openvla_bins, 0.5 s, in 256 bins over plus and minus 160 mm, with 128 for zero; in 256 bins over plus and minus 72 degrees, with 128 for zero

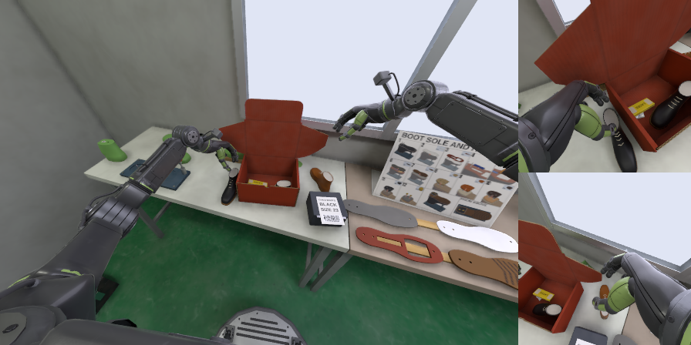R 278 -139 593, -53 58 61, 12 -66 74, 51, tips 15 14 124, 24 80 125, 6 80 125, -10 40 66, -22 39 59. L -115 -36 720, 38 76 53, -30 64 -71, 46, tips 15 -16 124, 24 -77 125, 6 -77 126, -10 -40 66, -22 -39 60. Base. Camera 608, 0 -71 -70

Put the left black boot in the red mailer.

138 117 156 137 117 154 136 128 128 128 128 128 128 128 128 128 128 128 128 128 128 128 128 128 128 128 128 128 123 128 128 128 128 128 128 128 128 128 128 128 128 128 128 128 128 128 128
